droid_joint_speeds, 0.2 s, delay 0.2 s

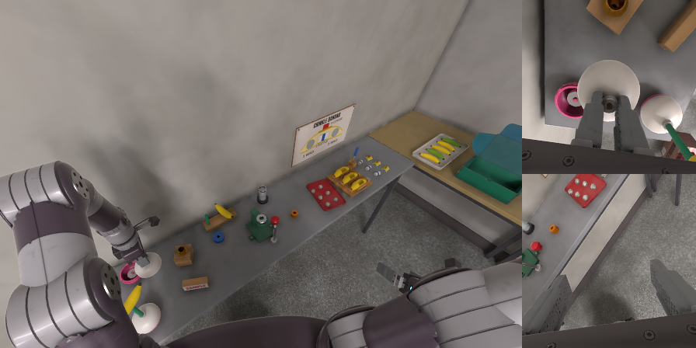R joints 87 31 18 133 93 47 21, 234 -436 214, 73 1 -69, -25 -92 -29, 94. L joints 24 35 21 103 2 22 92, 400 337 151, -1 -1 -100, -88 -47 2, 18. Torso joints 780. Base. Camera 22 -11 879, 71 -9 -70, -12 -99 0

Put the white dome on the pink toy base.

[0.00, 0.00, 0.00, 0.00, 0.00, 0.00, 0.00, 0.00, 0.24, 0.24, -0.01, -0.22, -0.03, 0.01, 0.04, 1.00, 0.000, 0.000, 0.000, 0.00]
